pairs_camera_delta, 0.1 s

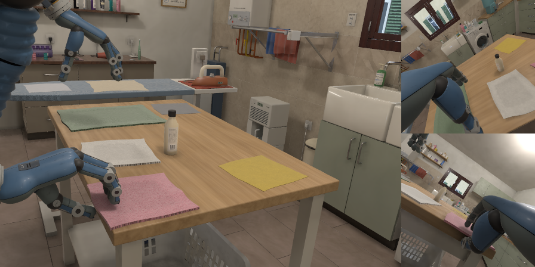R -249 160 856, 55 63 56, 68 -72 14, 40, tips 26 42 198, 37 108 200, 7 108 200, -22 109 194. L -379 -203 1229, -7 95 31, -87 9 -48, 154, tips 26 17 196, 37 -167 198, 7 -168 200, -22 -169 194. Camera 448, 7 -95 -31

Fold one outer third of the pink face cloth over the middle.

R: position x=+0 y=+0 z=-1 rotation rx=-0.1 ry=+0.0 rz=+0.1 grip=-3 thumb thumb_x=+0 thumb_y=+3 thumb_z=+0 index index_x=+0 index_y=-2 index_z=+0 middle middle_x=+0 middle_y=-2 middle_z=+0 ring ring_x=+0 ring_y=-3 ring_z=+0 | L: position x=+0 y=+0 z=+0 rotation rx=+0.1 ry=+0.0 rz=+0.0
